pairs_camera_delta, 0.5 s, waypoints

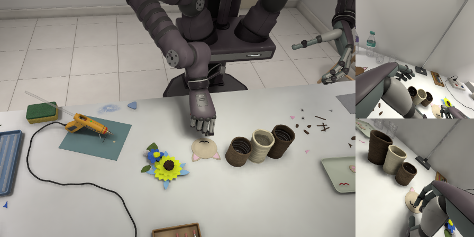R 87 32 872, -4 65 76, 27 74 -62, 12, tips 16 21 122, 16 62 123, 7 35 80, -9 32 70, -22 32 62. L 383 -166 739, -82 54 16, -41 -76 50, 114, tips 15 24 137, 21 -109 141, 4 -109 141, -13 -110 136, -28 -111 118. Camera 722, 5 -64 -77

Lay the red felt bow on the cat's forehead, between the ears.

R: position x=-17 y=-55 z=+67 rotation rx=-1.0 ry=+10.4 rz=+12.4 grip=+1 thumb thumb_x=+0 thumb_y=+0 thumb_z=+0 index index_x=+0 index_y=+0 index_z=+0 middle middle_x=+0 middle_y=+0 middle_z=-1 ring ring_x=+0 ring_y=+0 ring_z=-1 little little_x=+0 little_y=+0 little_z=+0 | L: position x=+0 y=+0 z=+0 rotation rx=-0.1 ry=+0.0 rz=-0.1
